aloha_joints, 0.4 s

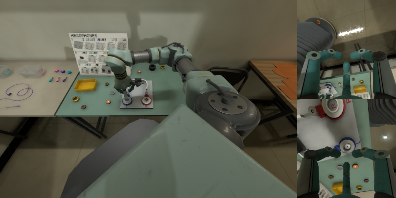R joints 73 42 -77 113 -141 118 118, 450 -191 93, 0 0 -100, -2 100 0, 32, tips 0 -24 133, 21 12 133, -21 12 133. L joints 74 80 -60 135 -127 127 74, 315 370 199, 0 0 -100, 42 91 0, 22, tips 0 19 133, 17 -10 132, -17 -9 133. Torso joints 361. Base. Head -41 55. Camera 79 -45 584, 42 -37 -82, -66 -75 0
[1.294, 1.401, -1.050, 2.348, -2.222, 2.224, 1.289, 0.16, 0.000, 0.019, 0.133, 0.017, -0.010, 0.132, -0.017, -0.009, 0.133, 1.278, 0.737, -1.348, 1.979, -2.461, 2.061, 2.060, 0.23, 0.000, -0.024, 0.133, 0.021, 0.012, 0.133, -0.021, 0.012, 0.133, 0.361, 0.000, 0.000, 0.000, -0.718, 0.967]

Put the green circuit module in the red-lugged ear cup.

[1.294, 1.401, -1.050, 2.346, -2.222, 2.223, 1.288, 0.16, 0.000, 0.018, 0.133, 0.017, -0.010, 0.132, -0.016, -0.009, 0.133, 1.239, 0.984, -1.277, 2.194, -2.423, 2.080, 2.146, 0.23, 0.000, -0.025, 0.133, 0.021, 0.012, 0.133, -0.021, 0.013, 0.132, 0.361, 0.000, 0.000, 0.000, -0.716, 0.967]
